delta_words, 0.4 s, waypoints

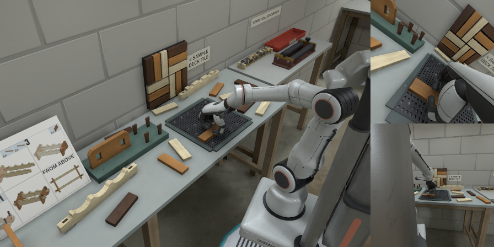R 116 917 1126, -1 100 0, -73 -1 69, 10, tips 25 43 152, 26 87 153, 9 62 105, -14 57 93, -30 55 84. Base. Camera 1787, 0 61 79, 100 1 0

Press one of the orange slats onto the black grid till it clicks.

R right 1 down 12 near 2 tipright 1 close 10t501512498i501492499m500500491r500500493l501501494 B500500500
